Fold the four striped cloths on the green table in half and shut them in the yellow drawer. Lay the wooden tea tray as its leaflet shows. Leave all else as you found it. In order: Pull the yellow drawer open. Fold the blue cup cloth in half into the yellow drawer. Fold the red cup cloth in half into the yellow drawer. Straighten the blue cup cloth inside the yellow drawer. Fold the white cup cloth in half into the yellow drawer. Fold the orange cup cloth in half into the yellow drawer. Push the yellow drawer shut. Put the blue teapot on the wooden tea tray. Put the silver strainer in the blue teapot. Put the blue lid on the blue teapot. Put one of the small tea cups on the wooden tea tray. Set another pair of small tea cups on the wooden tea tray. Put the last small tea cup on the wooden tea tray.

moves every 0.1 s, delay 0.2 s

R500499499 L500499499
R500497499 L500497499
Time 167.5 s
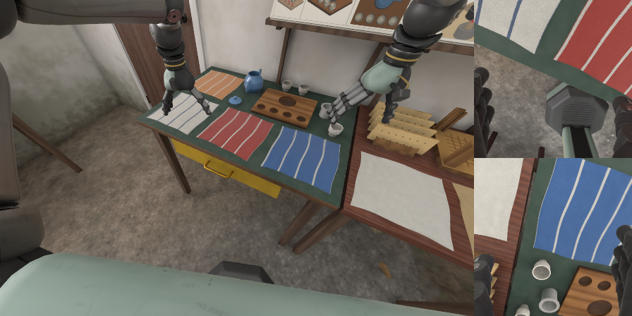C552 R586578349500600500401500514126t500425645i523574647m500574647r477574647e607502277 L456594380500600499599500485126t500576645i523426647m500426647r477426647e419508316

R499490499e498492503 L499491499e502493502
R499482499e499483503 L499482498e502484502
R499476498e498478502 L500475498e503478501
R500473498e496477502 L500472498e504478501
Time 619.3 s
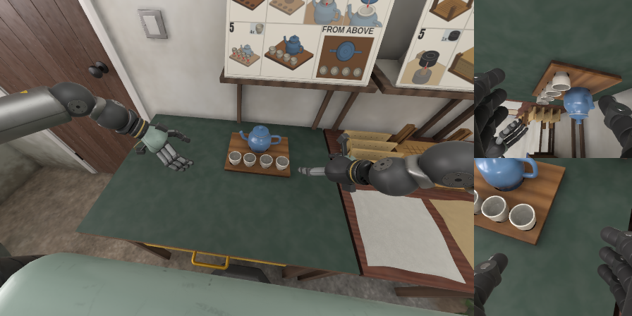C552 R567616333484574565597500524099t500441645i523557646m500558647r477558647e641541248 L455615349565575508488499599100t500560645i523442647m500442646r477442646e362548283

hold
hold
hold
hold
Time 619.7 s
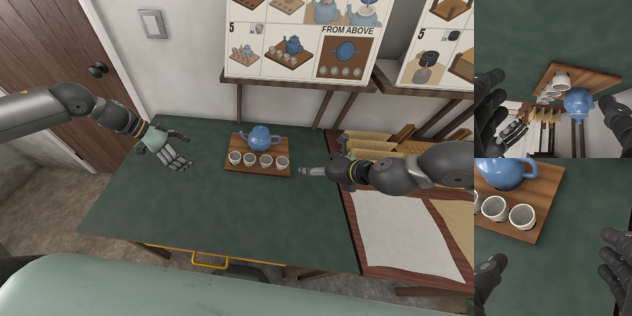C552 R567616333484574565597500524099t500441645i523557646m500558647r477558647e640541248 L455615349565575508488499599100t500560645i523442647m500442646r477442646e362548283

hold
hold
hold
hold
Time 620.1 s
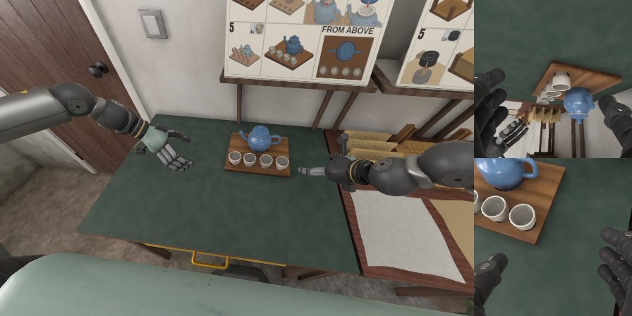C552 R567616333484574565597500524099t500441645i523557646m500558647r477558647e640541248 L455615349565575508488499599100t500560645i523442647m500442646r477442646e362548283

done
